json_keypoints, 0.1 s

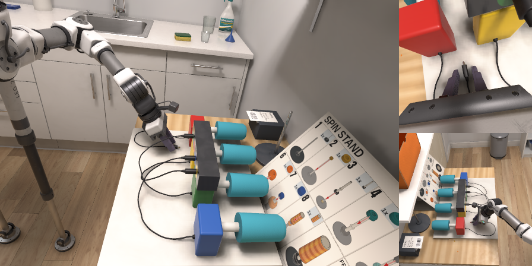R 653 156 36, 52 9 -85, 17 -99 0, 30. Camera 756 -500 553, -2 82 -57, 99 11 13
{"arm": {"points": [590.2, 145.5, 137.6, 648.9, 180.5, 35.9, 657.4, 131.6, 36.1]}}

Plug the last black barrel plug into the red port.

{"arm": {"points": [590.3, 145.6, 137.4, 651.6, 166.0, 35.8, 655.0, 146.3, 35.9]}}
